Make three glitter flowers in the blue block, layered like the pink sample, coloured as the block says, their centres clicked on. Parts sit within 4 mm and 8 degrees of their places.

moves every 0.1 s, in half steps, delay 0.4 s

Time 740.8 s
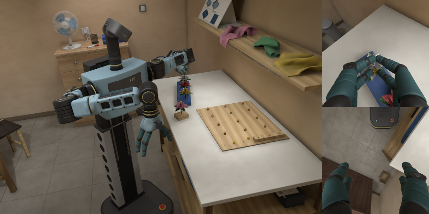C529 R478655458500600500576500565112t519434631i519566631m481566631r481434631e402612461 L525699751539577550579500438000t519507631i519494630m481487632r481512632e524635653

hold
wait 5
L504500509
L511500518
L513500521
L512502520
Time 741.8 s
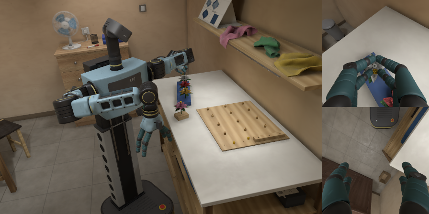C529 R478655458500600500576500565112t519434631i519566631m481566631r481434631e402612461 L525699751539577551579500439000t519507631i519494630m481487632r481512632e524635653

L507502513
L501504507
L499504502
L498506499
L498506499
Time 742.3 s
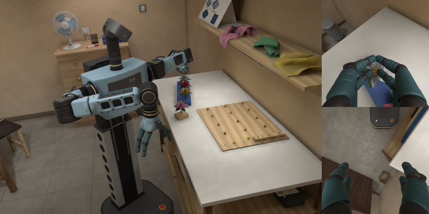C529 R478655458500600500576500565112t519434631i519566631m481566631r481434631e402612461 L527700754539577551579500439000t519507631i519494630m481487632r481512632e522636655

L498508499
L497508501
L497508501
L497506501
hold
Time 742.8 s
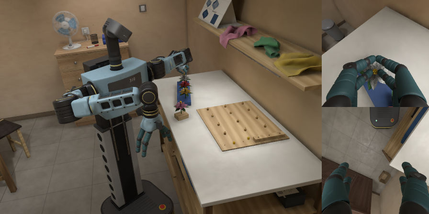C529 R478655458500600500576500565112t519434631i519566631m481566631r481434631e402612461 L528701755539577551579500439000t519507631i519494630m481487632r481512632e521636655

hold
hold
hold
hold
hold
Lt500501499i500500499m500504498r500496498
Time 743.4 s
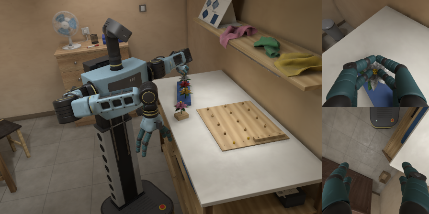C529 R478655458500600500576500565112t519434631i519566631m481566631r481434631e402612461 L528702755539577551579500439000t519507631i519494630m481487632r481512632e521636656

Lt500505500i500494500m500500499r500500499
Lt500508501i500491501m500498500r500503500
Lt500507501i500491501m500497500r500503500
Lr500503500
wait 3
L497492501
L499484502
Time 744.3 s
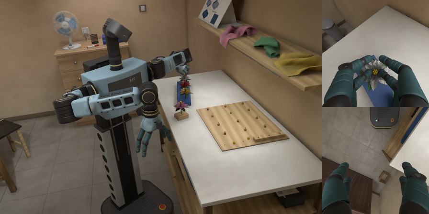C529 R478655458500600500576500565112t519434631i519566631m481566631r481434631e402612461 L528702755539577551579500439015t519516631i519485631m481484631r481516632e521636656

L499480502
L498482503r500499500
L498486503
hold
hold
Lt500495500i500505500m500506500r500494500
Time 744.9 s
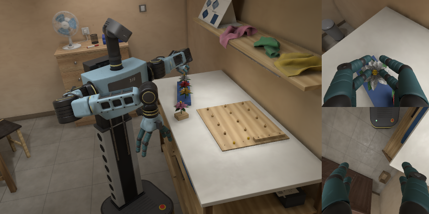C529 R478655458500600500576500565112t519434631i519566631m481566631r481434631e402612461 L528700755539577551579500439016t519516631i519484631m481483631r481517632e521636655

hold
Lt500495500i500505500m500506500r500494500
Lt500495500i500505500m500506500r500494500
Lt500495500i500505500m500506500r500494500
Lt500495500i500505500m500506500
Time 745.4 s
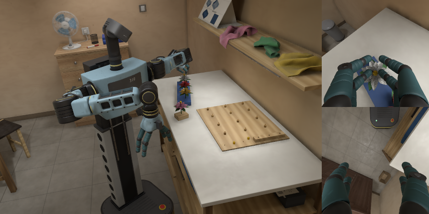C529 R478655458500600500576500565112t519434631i519566631m481566631r481434631e402612461 L528699755539577551579500439011t519514631i519486631m481486631r481513632e521636655

Lt500499499i500501499m500502499r500498499
L498504499t500491496i500514494m500515493r500485493
L497508501t500480489i500529482m500530481r500469480
L497512501t500477486i500533476m500534475r500465474
L496514500t500484491i500524485m500525484r500474483
L497518501t500491495i500515491m500516490r500483490
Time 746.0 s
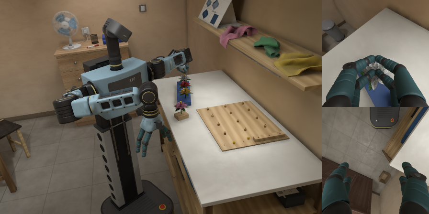C529 R478655458500600500576500565112t519434631i519566631m481566631r481434631e402612461 L528699755539577551579500439000t519507631i519492631m481493632r481507632e521636655

L497522501t500498498i500505497m500506496r500493496
Lt500500499i500502499m500503498r500497498
Li500502499m500503499
L500510504t500499500m500502499r500498499
L502502505r500498499
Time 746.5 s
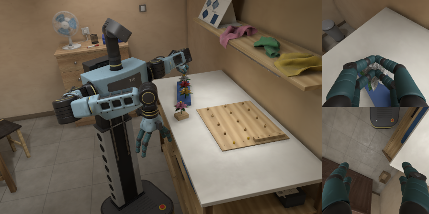C529 R478655458500600500576500565112t519434631i519566631m481566631r481434631e402612461 L528700755539577551579501439000t519504630i519494630m481494631r481504631e521636656

L502496505r500499499
L502492505m500502499
L499492502m500502499
L497492501r500498499
Lm500502499
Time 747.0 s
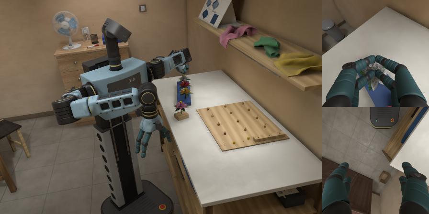C529 R478656458500600500576500565112t519434631i519566631m481566631r481434631e402612461 L527700755539577551579501439000t519507630i519493630m481493630r481505630e520636656

hold
hold
hold
L504492481498506499500
L510486458498512499500t500502500i500498500m500498500r500502500
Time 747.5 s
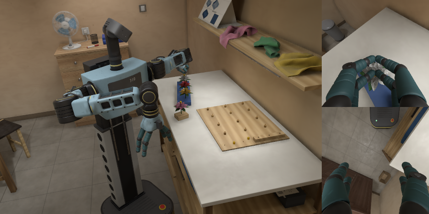C529 R478655458500600500576500565112t519434631i519566631m481566631r481434631e402612461 L528699755539577551579500439000t519507630i519493630m481493630r481506630e521636656

L520488419500524500500t500510500i500490500m500489501r500511501
L531496389500532500500t500515500i500486500m500484501r500517501
L535502368500538500500i500488501
L538506359498542499500m500493501r500508501
L538508356498542499500t500501500r500502500e557500420
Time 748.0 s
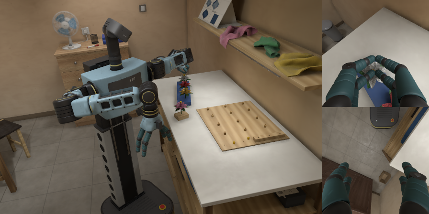C529 R478655458500600500576500565112t519434631i519566631m481566631r481434631e402612461 L529698750542577549576500435003t519510631i519490630m481490630r481509630e525635652

L538510356498544499500i500499500m500501500e551506418
L538512356498544499500m500501500r500499500e547506416
L538514356497544501500e541500420
L539516354497544501500i500501500m500501500r500499500
L539514354497544501500
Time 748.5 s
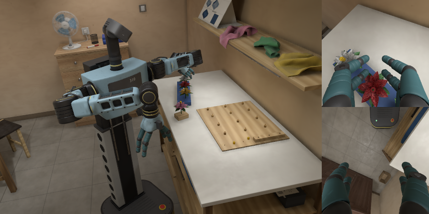C529 R478655458500600500576500565112t519434631i519566631m481566631r481434631e402612461 L537699723553576537557500418026t519521631i519479631m481478631r481522631e538635637

L539514354498544499500m500501500r500499500
L536514355498544499500t500499501m500501500
L536516355498542499500r500499500
L536516355497544501500
L537516353497544501500
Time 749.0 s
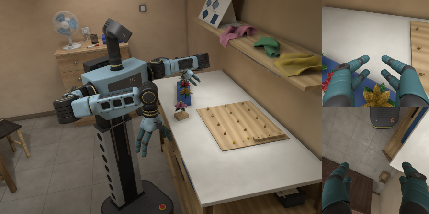C529 R478655458500600500576500565112t519434631i519566631m481566631r481434631e402612461 L545702695561577520531501405025t519521631i519480631m481479631r481521631e545634620

L536514355497544501500
L537514353498544499500
L536514355498544499500
L536514355498544499500
L536514355497544501500
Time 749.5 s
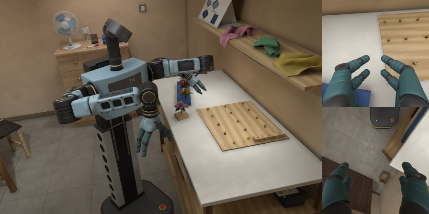C529 R478655458500600500576500565112t519434631i519566631m481566631r481434631e402612461 L553705666564577502503501400024t519520631i519480631m481480631r481520631e548632602

L537514353497544501500
L536514355497542501500
L536514355498542499500
L536514355498542499500
L534514354498544499500
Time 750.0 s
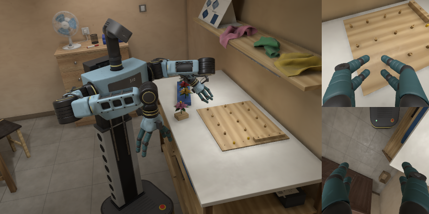C529 R478655458500600500576500565112t519434631i519566631m481566631r481434631e402612461 L561708637562577484474500403024t519520632i519480631m481480631r481520631e545629583

L535514357500544500500
L535514357500544500500
L535514357500542500500
L535514357498542499500
L536512355498542499500e454490451
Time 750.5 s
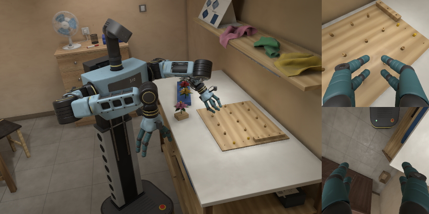C529 R478655458500600500576500565112t519434631i519566631m481566631r481434631e402612461 L568711608555577467448500414024t519520632i519480631m481480631r481520631e536625565

L536512355498542499500e457492458
L536512355498542499500e460496461
L534514358500542500500e468504471
L533512365500540500500
L526510388500534500500
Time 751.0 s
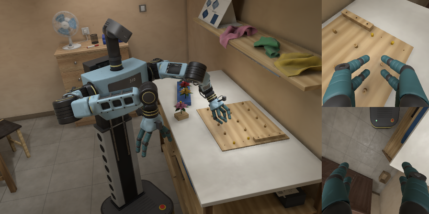C529 R478655458500600500576500565112t519434631i519566631m481566631r481434631e402612461 L575714580543577453426500433024t519520632i519480631m481480631r481520631e527623553

L519506417498524499500
L511502451498514499500
hold
hold
hold
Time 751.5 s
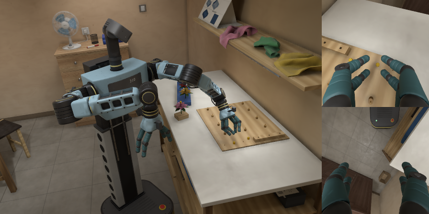C529 R478655458500600500576500565112t519434631i519566631m481566631r481434631e402612461 L581717556530577444412499452024t519520632i519480631m481480631r481520631e522624549

hold
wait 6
L497518501
L496538500501502498500
L496554500e502550497
L496556500t500494500i500505500m500505500r500495500e500558496
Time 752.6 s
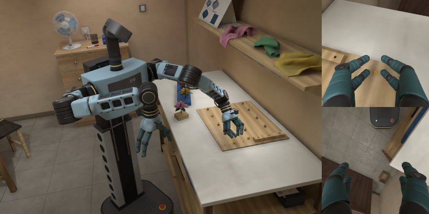C529 R478655458500600500576500565112t519434631i519566631m481566631r481434631e402612461 L582717551528577442410499456024t519520632i519480631m481480631r481520631e521625548

L497544501e496550495
L496530503t500494500i500505500m500505500r500495500
Lt500494500i500505500m500505500r500495500
Lt500494500i500505500m500505500r500495500
Lt500494500i500505500m500505500r500495500
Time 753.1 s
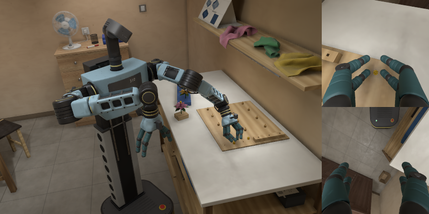C529 R478655458500600500576500565112t519434631i519566631m481566631r481434631e402612461 L582726551528577442410500457016t519515632i519483631m481483631r481517631e522633548

Lt500494500i500505500m500500499r500500499
Li500505500m500500499r500500499
Li500505500
L500490500t500498499i500502499m500503499r500497499
L497480501t500494497i500506497m500508498r500493498
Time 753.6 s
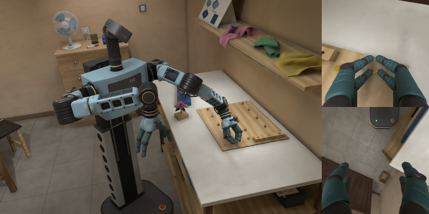C529 R478655458500600500576500565112t519434631i519566631m481566631r481434631e402612461 L582728551528577442410500457002t519508632i519489631m481486632r481513632e522635547

L497470501t500495497i500505497m500506498r500494498
L497468501t500496498
hold
L500486500
hold
hold
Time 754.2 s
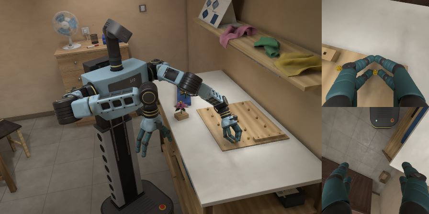C529 R478655458500600500576500565112t519434631i519566631m481566631r481434631e402612461 L582725551528577442410500457000t519504631i519492631m481487631r481513631e521633547

Lt500498499i500504498
hold
L496498507500498500500
L490494526500492500500
L479490553500484500500
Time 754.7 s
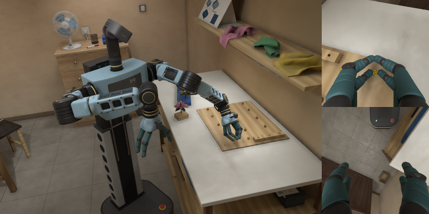C529 R478655458500600500576500565112t519434631i519566631m481566631r481434631e402612461 L582723551528577442410500457000t519504631i519491631m481487631r481513631e520632546

L468482590500472500500
L458478616500464500500e515482513
L452474634500460500500
L450474642500458500500
L449476643500456500500
L448476645500456500500i500503499
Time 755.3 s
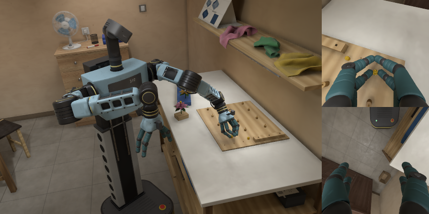C529 R478655458500600500576500565112t519434631i519566631m481566631r481434631e402612461 L579721560533577445414500448000t519504631i519492631m481487631r481513631e521631547

L448474645500456500500e546502544
L448474645500456500500e552504555
L448474645500456500500i500503498e555508565
L448474645500456500500
L449474643500456500500t500498499
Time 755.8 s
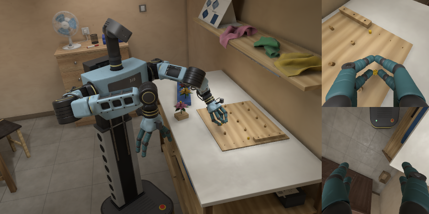C529 R478655458500600500576500565112t519434631i519566631m481566631r481434631e402612461 L569716591549576458435500424000t519504631i519491631m481487631r481513631e528629553

L447474642502456501500
L447474642502456501500
L447474642500456500500
L447474642500456500500
L447474642500456500500
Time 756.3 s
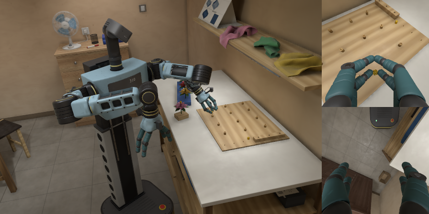C529 R478655458500600500576500565112t519434631i519566631m481566631r481434631e402612461 L559711619559576474460500408000t519504631i519491630m481487631r481513631e539632568

L447474642500456500500
L447474642502456501500
L447474642502456501500
L447472642502456501500
L446474641500456500500
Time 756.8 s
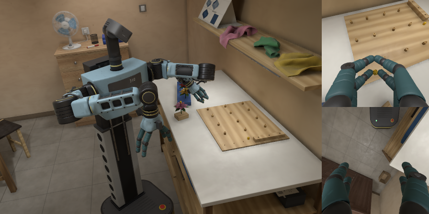C529 R478655458500600500576500565112t519434631i519566631m481566631r481434631e402612461 L550706647564577492489500401000t519504631i519491630m481487631r481513631e546637588

L446474641501456498500
L446476641503456499500
L446478641503456499500
L445486643502456501500
L446494644502454501500
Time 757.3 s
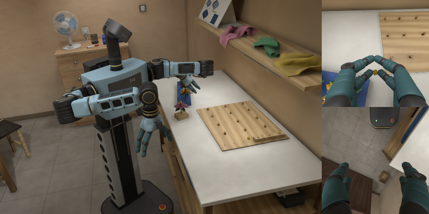C529 R478655458500600500576500565112t519434631i519566631m481566631r481434631e402612461 L541702673563577509515499401000t519504631i519491630m481487631r481513631e547639606

L447500642502456501500
L449502635502456501500
L458502612503464499500
L467500583503472499500
L480500548
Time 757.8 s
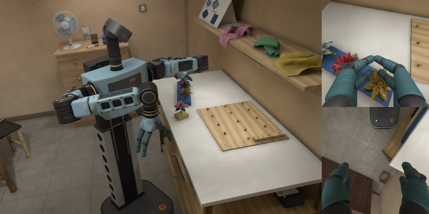C529 R478655458500600500576500565112t519434631i519566631m481566631r481434631e402612461 L530699701558577527543499410000t519504631i519491630m481487631r481513631e543638626

hold
hold
hold
L499500502
hold
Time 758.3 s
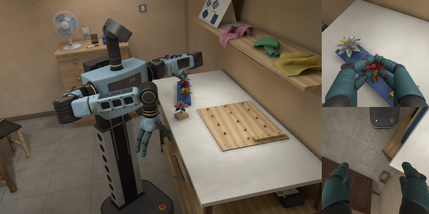C529 R478655458500600500576500565112t519434631i519566631m481566631r481434631e402612461 L523699720551577538560500420000t519504631i519491630m481487631r481513631e536637639

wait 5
L505498507
L513500514
L518500517
L514500515
L510502510
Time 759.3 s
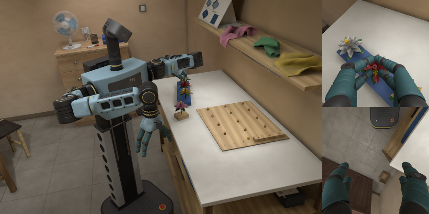C529 R478655458500600500576500565112t519434631i519566631m481566631r481434631e402612461 L523699721551577539561500421000t519504631i519491630m481487631r481513631e536637639

hold
L499504502
L497506501
L497508501
L497508501
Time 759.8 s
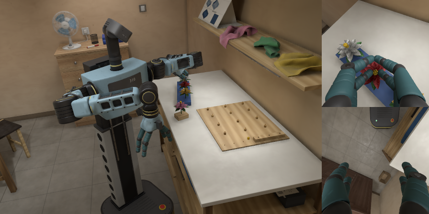C529 R478655458500600500576500565112t519434631i519566631m481566631r481434631e402612461 L526700723551577539561500421000t519504631i519491630m481487631r481513631e536637639

L498508499
L498508499
L498506499
hold
hold
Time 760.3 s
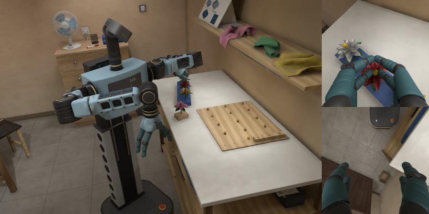C529 R478655458500600500576500565112t519434631i519566631m481566631r481434631e402612461 L527701724551577539561500421000t519504631i519491630m481487631r481513631e536637640

hold
hold
Lt500500499i500502499m500504499r500496499
Lt500505500i500498500m500501499r500499499
Lt500511501i500493501m500498500r500502500
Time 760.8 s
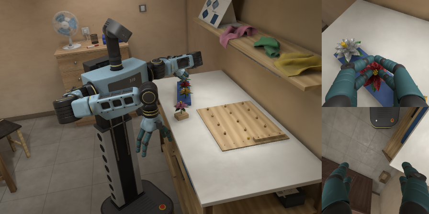C529 R478655458500600500576500565112t519434631i519566631m481566631r481434631e402612461 L527702724551577539561500421000t519504631i519491630m481487631r481513631e536637640

Lt500512501i500492501m500497500r500503500
Lt500508500
hold
L497496501i500499500
L498488499
L498482499t500499500i500501500
L497482501
